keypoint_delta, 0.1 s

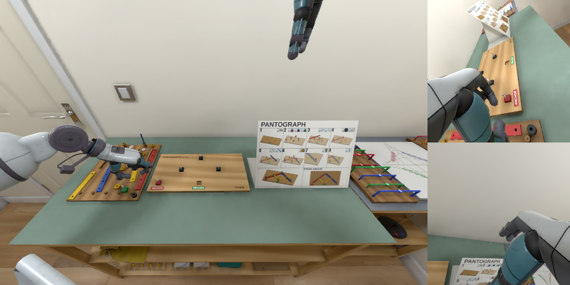R 209 43 434, 0 100 0, 45 0 89, 119, tips 21 -14 152, 30 130 154, 6 130 155. L -324 483 374, -1 100 4, -93 0 -37, 19, tips 24 -31 133, 26 -86 135, 9 -55 92. Base. Camera 571, 0 63 77, 100 0 0

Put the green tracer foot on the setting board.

R500501501501499499500499499t500500500i500500500 L448512490502500501498500485t500500500i500501500m500500500 B500500500
